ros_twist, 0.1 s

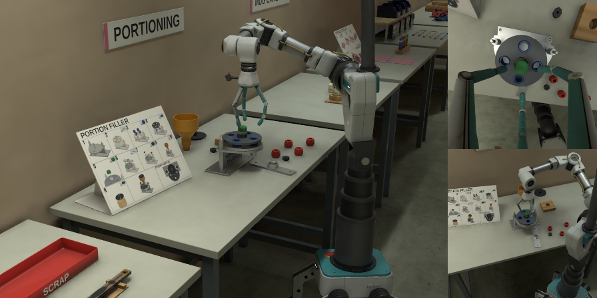R 465 5 195, 0 0 -100, -77 -64 0, 79, tips 0 -46 200, 40 23 200, -39 23 200. Base. Camera 655 2280 900, -4 -94 -34, -100 4 0

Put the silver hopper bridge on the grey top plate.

twist: {linear: {x: -0.039, y: 0.003, z: 0.006}, angular: {x: -0.01, y: 0.09, z: 0.67}}
gripper: {position: 0.079}
thumb: {thumb_x: 0.000, thumb_y: 0.000, thumb_z: 0.000}
index: {index_x: 0.000, index_y: 0.000, index_z: 0.000}
middle: {middle_x: 0.000, middle_y: 0.000, middle_z: 0.000}
cmd_vel: {linear: {x: 0.000, y: 0.000}, angular: {z: 0.00}}
